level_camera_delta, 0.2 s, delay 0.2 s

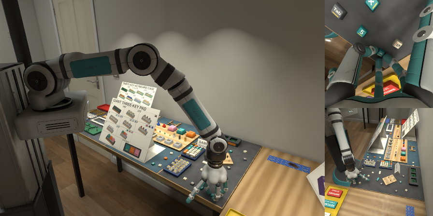R 198 629 656, 0 100 0, 67 0 -75, 20, tips 0 -17 146, 110 -36 132, 11 15 146, -11 15 146, -112 -36 130. Base. Camera 644, -1 34 94, 100 2 0

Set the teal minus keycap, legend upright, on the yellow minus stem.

R500500501500500500491t500503501i502499498m498497501r502497501l499500499
